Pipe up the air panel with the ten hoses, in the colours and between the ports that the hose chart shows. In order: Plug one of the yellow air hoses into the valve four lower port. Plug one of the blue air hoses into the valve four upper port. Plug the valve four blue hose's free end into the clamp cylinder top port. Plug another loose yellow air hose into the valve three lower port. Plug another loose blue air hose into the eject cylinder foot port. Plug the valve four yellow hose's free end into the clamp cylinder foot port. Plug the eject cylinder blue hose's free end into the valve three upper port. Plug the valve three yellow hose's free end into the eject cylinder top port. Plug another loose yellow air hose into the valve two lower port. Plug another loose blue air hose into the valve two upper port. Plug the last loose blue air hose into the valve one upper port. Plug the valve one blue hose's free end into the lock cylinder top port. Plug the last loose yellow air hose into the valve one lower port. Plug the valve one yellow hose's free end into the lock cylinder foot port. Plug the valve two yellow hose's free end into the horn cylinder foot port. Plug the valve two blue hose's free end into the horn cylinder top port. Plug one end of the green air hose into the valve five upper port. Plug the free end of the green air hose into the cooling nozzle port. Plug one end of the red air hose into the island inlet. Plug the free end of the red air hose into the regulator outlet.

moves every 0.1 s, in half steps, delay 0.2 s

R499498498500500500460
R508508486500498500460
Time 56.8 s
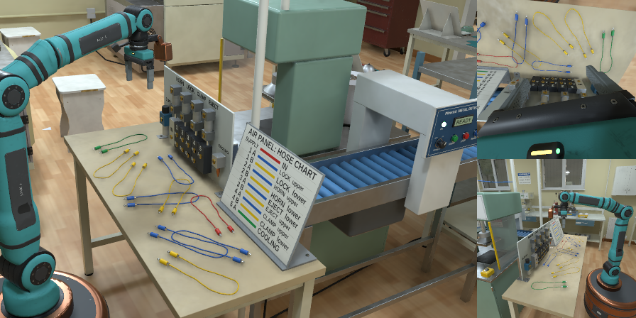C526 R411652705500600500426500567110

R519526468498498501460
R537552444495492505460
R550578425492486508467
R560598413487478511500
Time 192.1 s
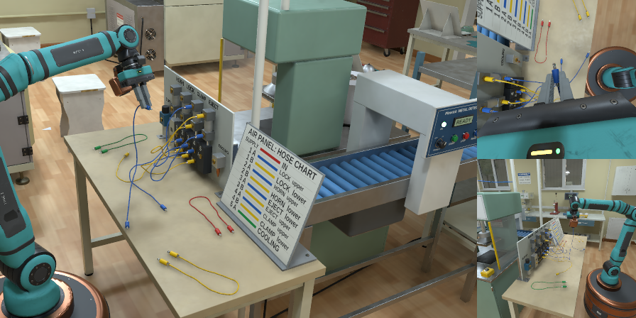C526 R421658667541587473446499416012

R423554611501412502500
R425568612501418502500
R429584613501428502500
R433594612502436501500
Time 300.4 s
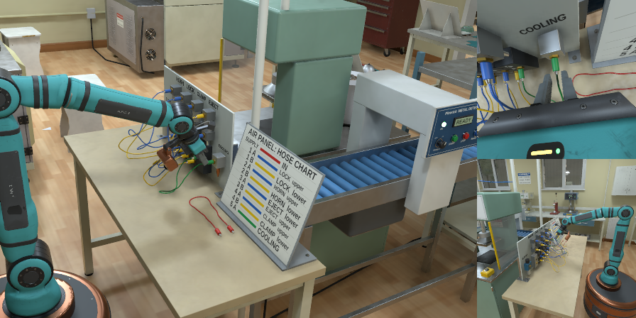C526 R469710671532585542560517421020

R439498435496398499500
R452502433496394499500
R463504431496392499500
R465506432496390499500
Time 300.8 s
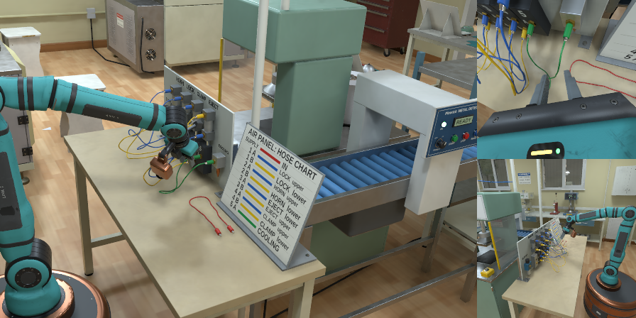C526 R457708661507586551592514464030

R465506432496390499500
R467508433497390497500
R469508433497390497500
R471508434497388497500
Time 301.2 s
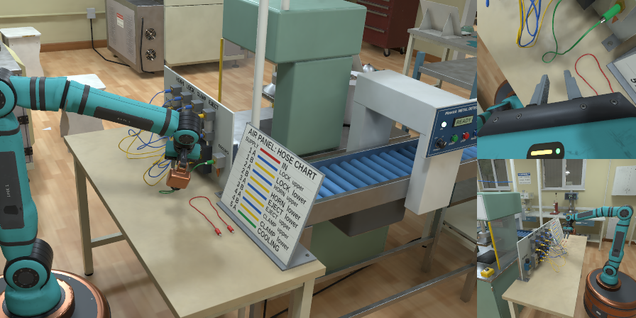C526 R451710649477587543596512527030

R474508437499388498500
R478508438499388498500
R481508441499390496500
R487508442499390496500
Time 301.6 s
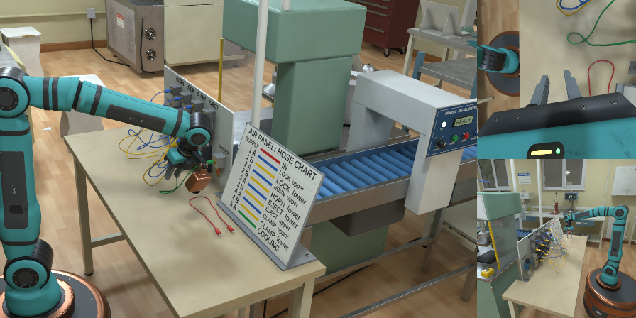C526 R446711638457588520559510580030

R490508445501390496500
R498510449501390498500
R504510455502390499500
R511512460502390499500
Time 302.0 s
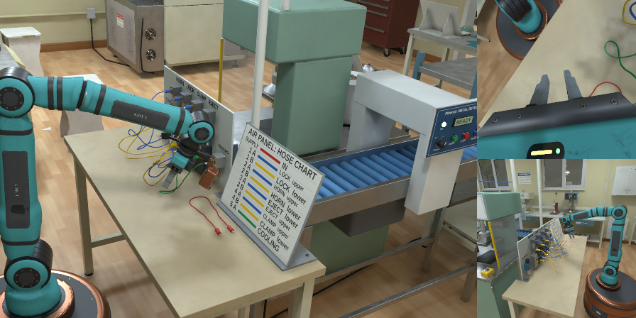C526 R444713628456589490497509600030

R522512465502390501500
R533514470501390502500
R546516476501390504500
R555518480501392504500
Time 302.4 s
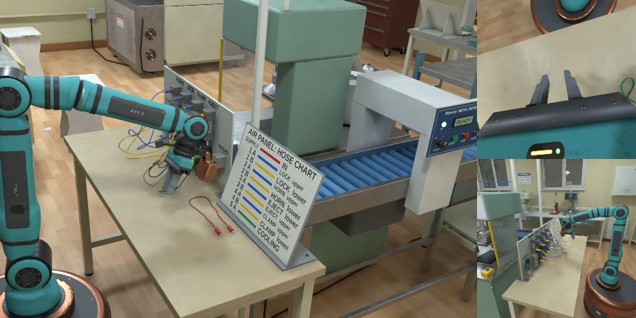C526 R447716621471590466436508576030

R567518484498392506500
R579520487498392506500
R590528490496394505500
R600534491496400505500
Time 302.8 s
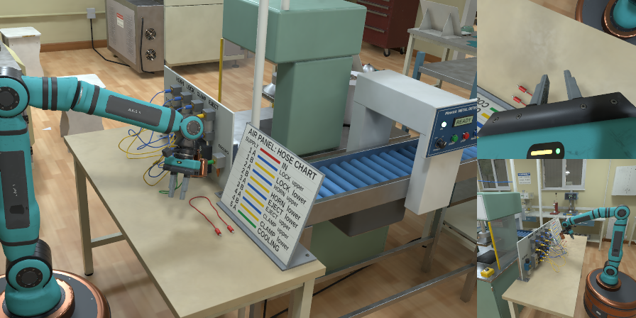C526 R457719617495589455402505521030

R602542493495416503500
R599544497496432501500
R582540498496452499500
R560530500498466499500
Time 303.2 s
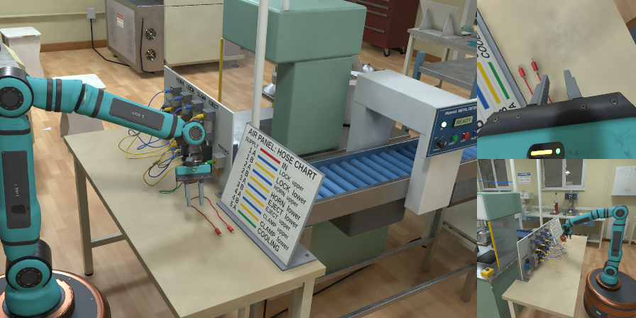C526 R474726616518588456407501465030

R533516501498482499500
R515506500
hold
R498498499
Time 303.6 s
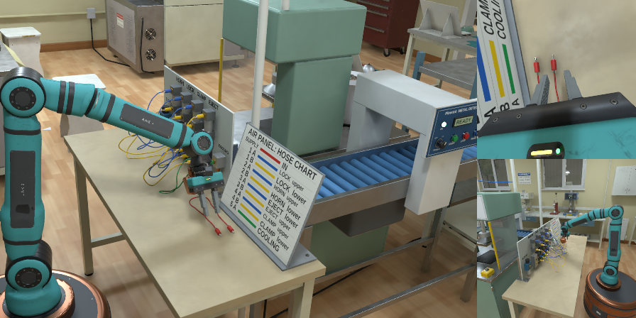C526 R485731616526588459415500447030

hold
hold
R498498499
R502508494
R505520489
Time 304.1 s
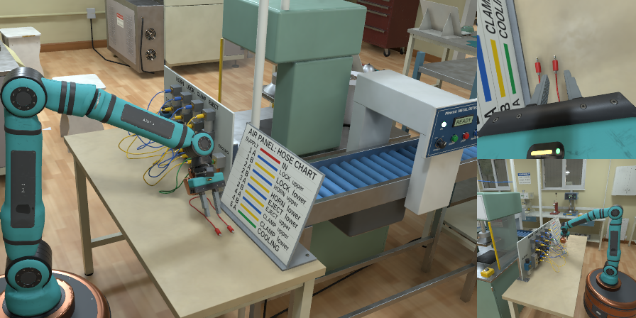C526 R485731616526587459415500447030

R511534484
R513542483500502500500
R514544481
R511542482
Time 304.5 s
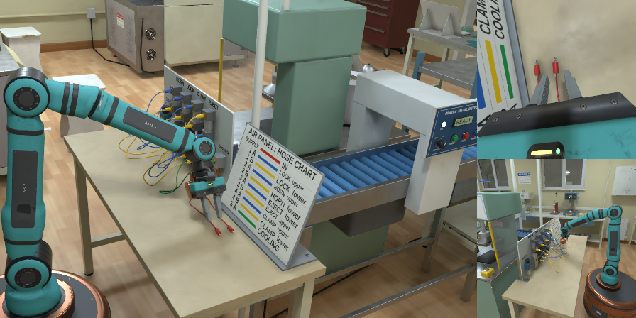C526 R487736614526587459415500447030

R509532484
R505522489
R502510494
R499502498
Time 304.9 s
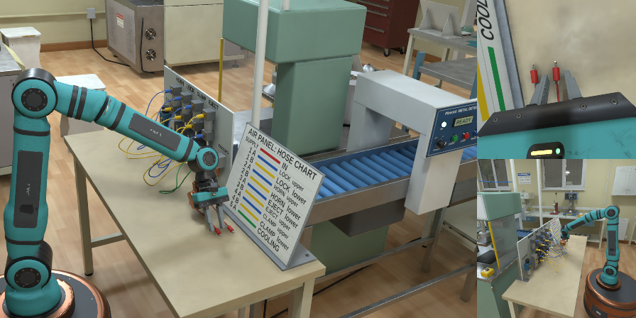C526 R489743611525587459415500448030

hold
R498496499500500500470
hold
R498498499
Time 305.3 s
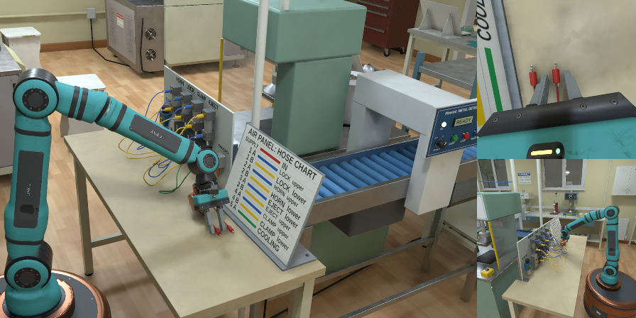C526 R489744611525587459415500448029

hold
hold
hold
R488470497502500501500
R479440494504500501500
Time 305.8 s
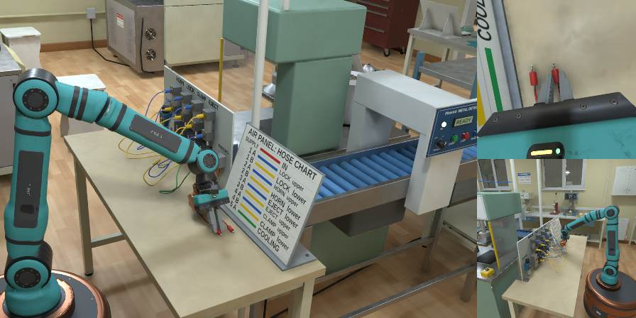C526 R489744611525587459415500448012

R465398490506500502500
R454374487506500502500
R442360486505500504500
R432356483507502504500
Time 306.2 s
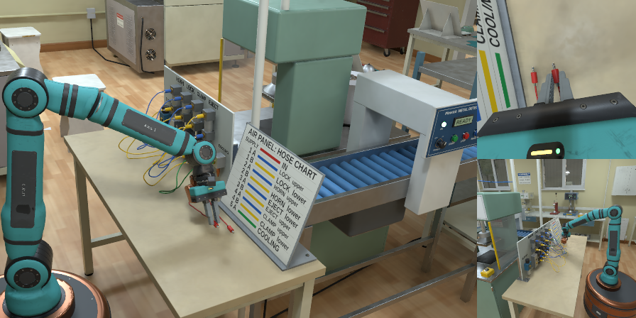C526 R484730609525589461415501447012

R422360480507502506500
R414364480507502506500
R405370482507500506500
R398374486509500505500
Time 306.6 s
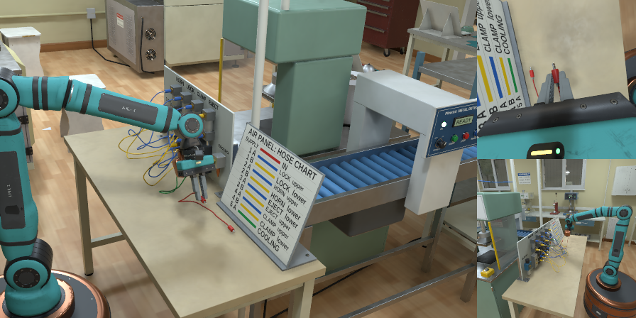C526 R472706606522591465415501448012

R393378491509498505500
R387384495510496507500
R382388504510492509500
R377394515512488510500
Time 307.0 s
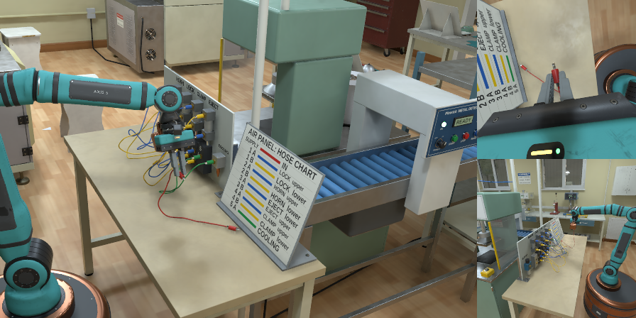C526 R454684604520593470415501447012

R375402531510482509500
R373412545510478509500
R375428567510470509500
R381442585510466509500
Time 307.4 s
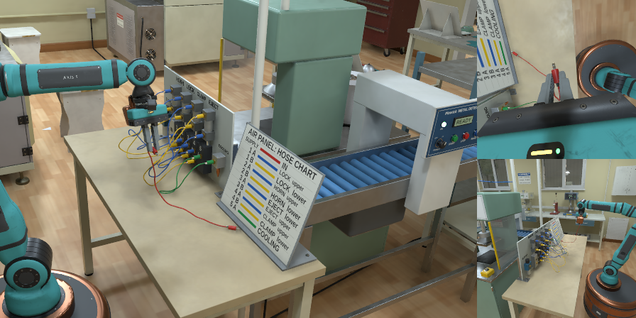C526 R433667609518596478421501439012

R393460601509460507500
R403472608505460505500
R415482611503460505500
R424488614503462505500
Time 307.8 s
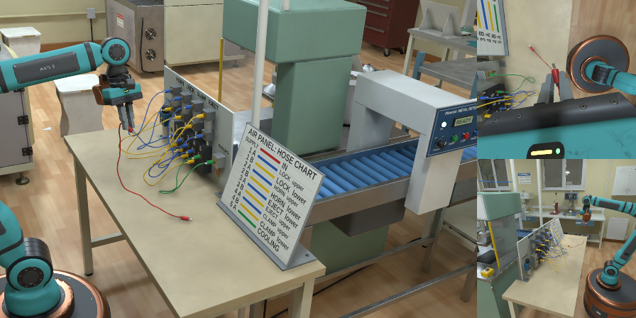C526 R413659625518597486436501423012

R434492616503462503500
R439496620502464501500
R442498623500464500500
R445500630501464498500
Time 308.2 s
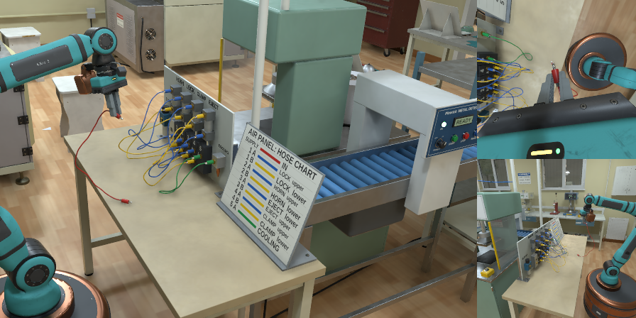C526 R401657645520598490455500411012

R447502635501464498500
R450504633501468496500
R457504625499470496500
R464504604499476496500
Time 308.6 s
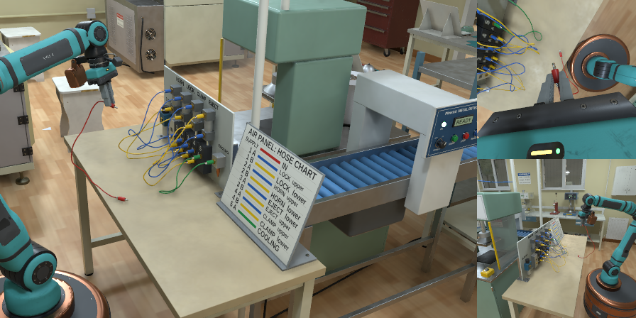C526 R392657667523597494474500403012

R473504580501480496500
R485502548
hold
hold
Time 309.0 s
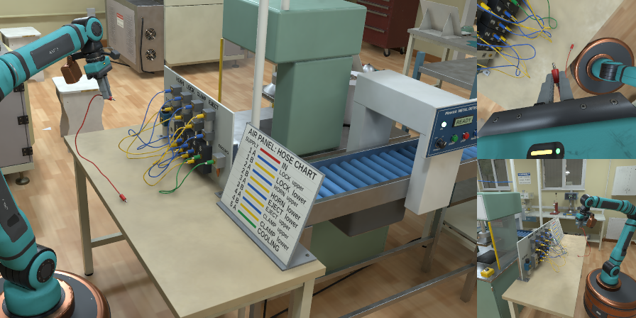C526 R387658682526597497487500401012

hold
R498498499
hold
hold
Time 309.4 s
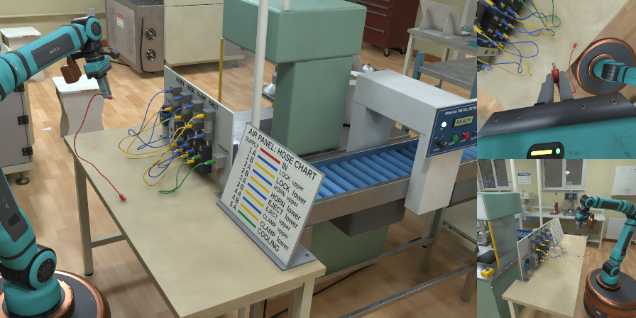C526 R387658683526597497487501401012

hold
R503508528500494500500
R505518557499488498500
R505532599499480498500
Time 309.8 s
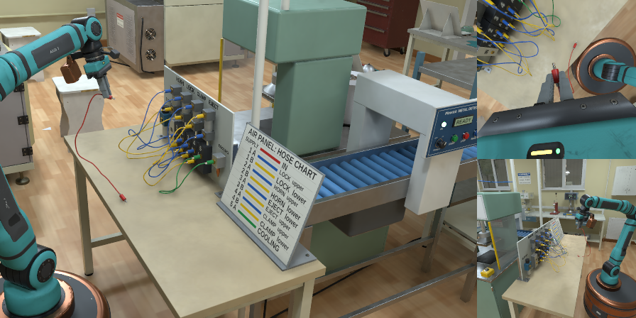C526 R387658684526597498488501401012

R504540626499476496500
R496546640498472493500
R486550646497470489500
R472554644492468485500
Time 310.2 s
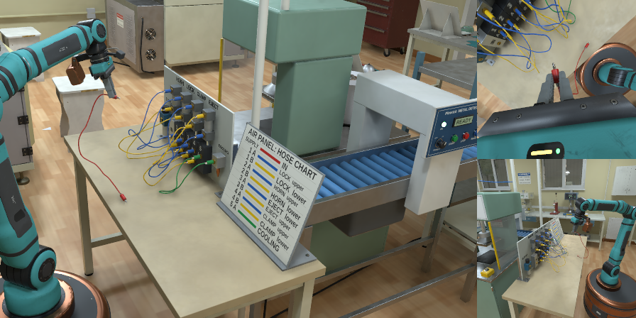C526 R388664703528596500501499400012

R465560640488468484500
R460566634482468482500
R462572628476468481500
R466582621469470479500
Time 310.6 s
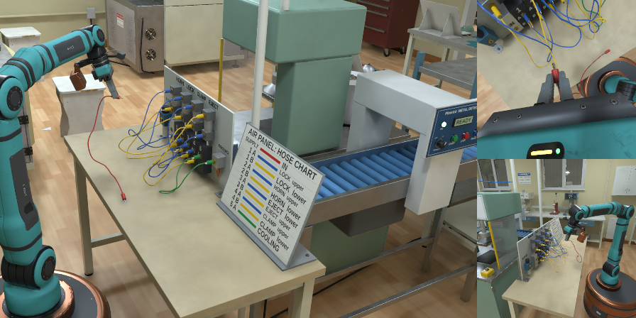C526 R383675728537593499519491402012

R474590613465470478500
R489600607461472477500
R506606597460472474500
R528612585460474472500
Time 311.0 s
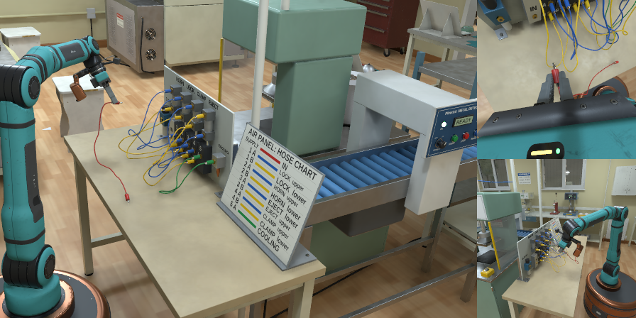C526 R378690749550586488534468411012

R550614574464476473500
R575612559469480477500
R598606542476484481500
R618594517482488484500
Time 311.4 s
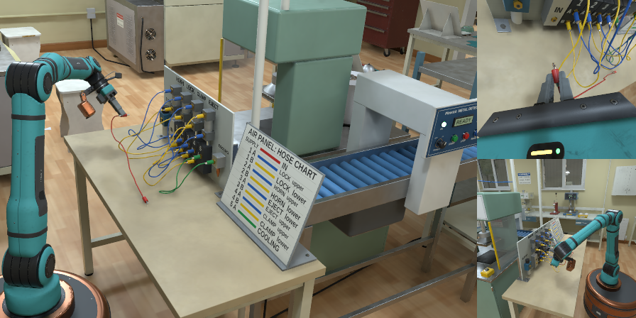C526 R386711764565573478539444427012

R630578495488494490500
R628556472493498494500
R618538458497500497500
R592520453496500499500
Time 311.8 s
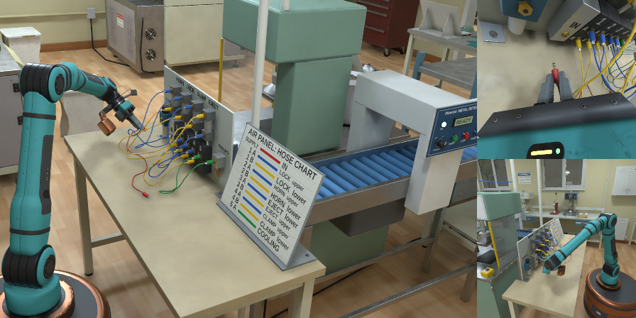C526 R407726765571566475538434435012

R568508457498500499500
R539502472
hold
R505498495
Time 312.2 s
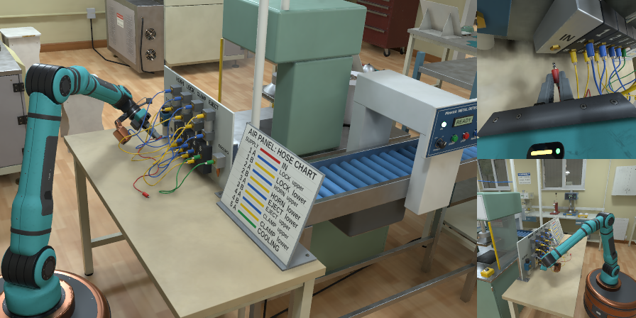C526 R420729758572565474538433436012

hold
hold
hold
hold
R501496496
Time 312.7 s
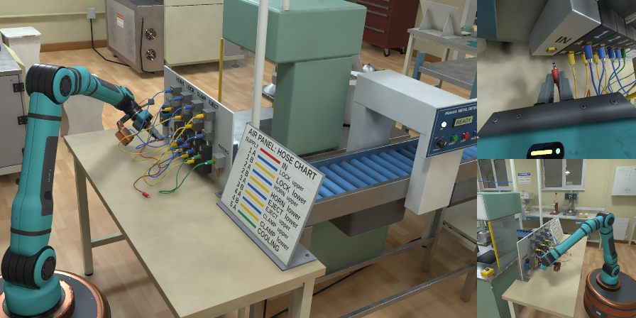C526 R421729758572565474537433436012

hold
hold
R501496496
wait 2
R506496502
R512496508
R520496510
R520496510
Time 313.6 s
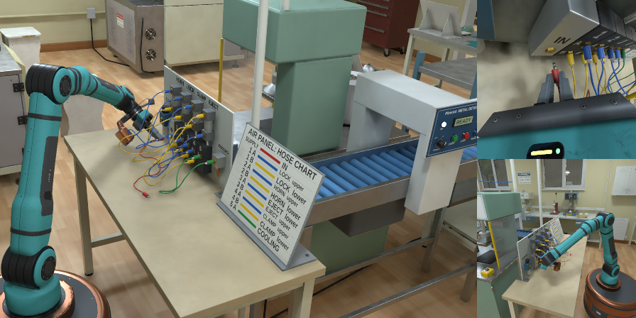C526 R422729758572565474538433436012

R519496507
R517496507501500498500
R517498507501498498500
R519498507
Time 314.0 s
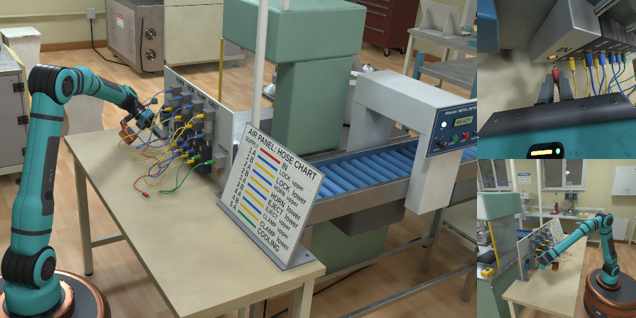C526 R425729760572565474537433436012

R521500506503498497500
R526500510504496495500
R528502510
R530502511504494495500
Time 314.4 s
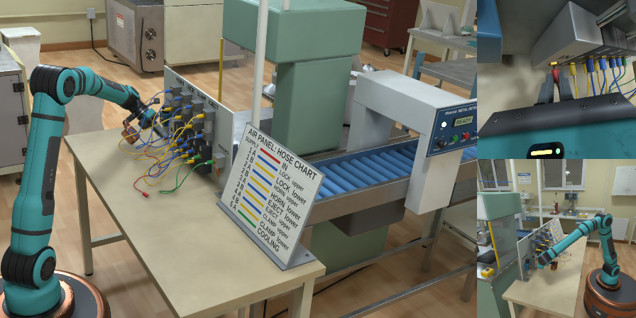C526 R427729761572564475537433436012

R526502510
R521502506
R510498503501498498500
R499496498499502502500
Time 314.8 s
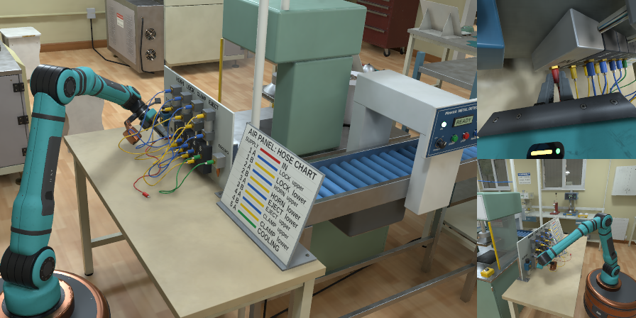C526 R428729762573564475537433436012

R495496495
R495496495499502502500
R496496493
hold
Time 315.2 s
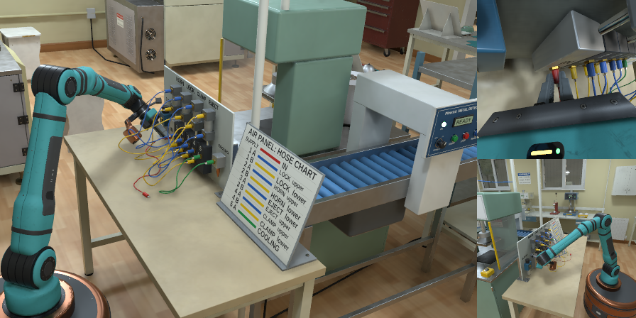C526 R428729762572565474537433436012

hold
R499496498500500500500 B500500500
hold
hold
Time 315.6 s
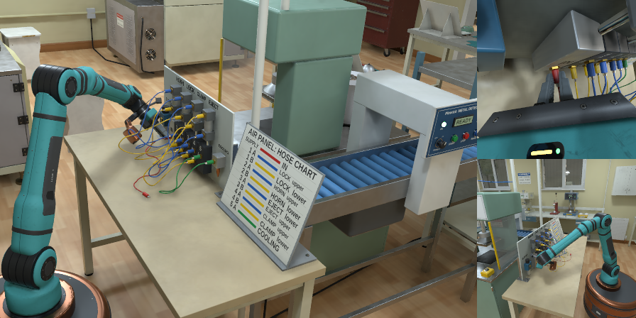C526 R428729762572565475538433436012

hold
hold
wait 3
R501498498500500500510
R501498498500500500508
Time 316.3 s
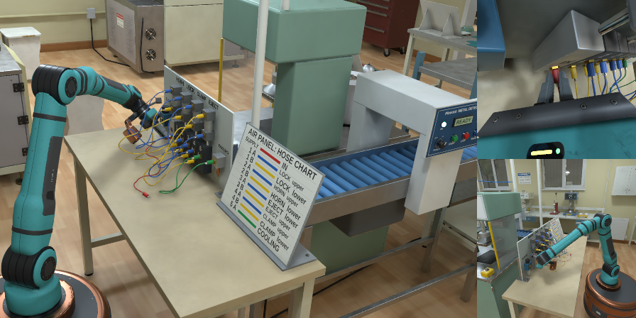C526 R428729762572565474538433436012

R501498498
hold
R494492498
R471478500500502500500
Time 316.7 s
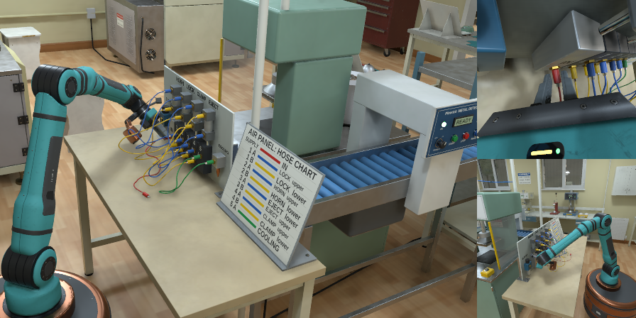C526 R428729762572565474538433436020

R441462504502502501500
R407442511504504501500
R387430512507504504511
R367426506514506508500
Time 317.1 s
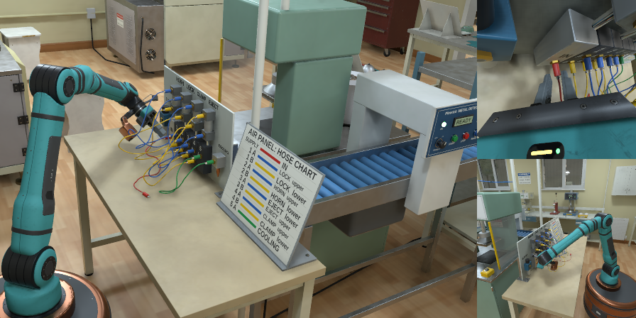C526 R420724763571565474537433435020

R359430491521506512500
R356438472529510516500
R360442452534516520500
R369444434540522522500
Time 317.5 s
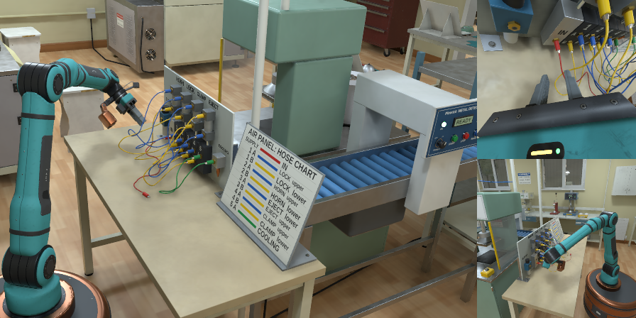C526 R396712763566572479538443427031

R378446416541528524500
R396452396542534522500
R416460377540538522500
R446474360539542517500
